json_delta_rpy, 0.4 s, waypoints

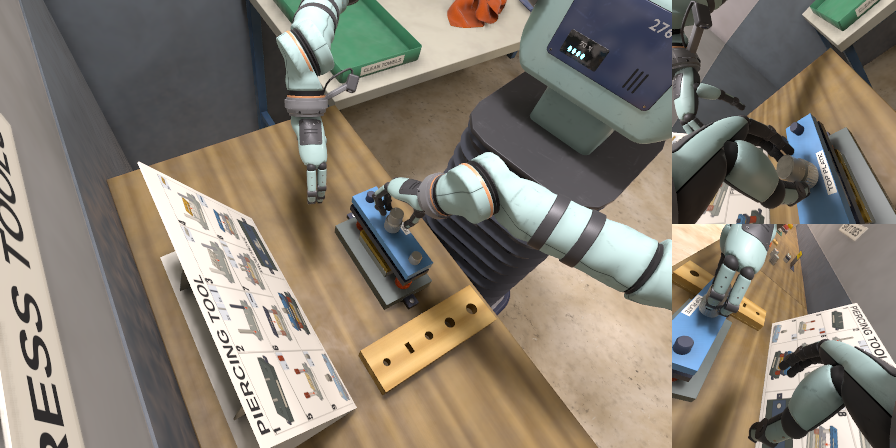R 490 -206 187, 0 0 -100, 59 81 0, 65, tips 13 0 104, 20 78 105, 5 79 105. L 414 -73 163, 1 1 -100, -15 99 1, 32, tips 13 -17 104, 20 -61 105, 5 -62 105. Base. Camera 784 114 741, -40 -35 -85, -75 66 9

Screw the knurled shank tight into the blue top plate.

{"right": {"position": {"x": 0.2, "y": -0.4, "z": -0.3}, "grip": 0.80, "index": {"index_x": 0.0, "index_y": 0.7, "index_z": 0.0}, "middle": {"middle_x": 0.0, "middle_y": 0.5, "middle_z": 0.0}}, "left": {"position": {"x": -0.7, "y": -1.0, "z": 0.5}, "rotation": {"roll": -0.5, "pitch": 0.5, "yaw": 48.9}, "thumb": {"thumb_x": -0.3, "thumb_y": -0.2, "thumb_z": 0.0}, "index": {"index_x": 0.0, "index_y": -0.1, "index_z": 0.0}, "middle": {"middle_x": 0.0, "middle_y": -0.1, "middle_z": 0.0}}, "base": {"forward": 0.1, "left": -0.1, "turn_left": 0.0}}
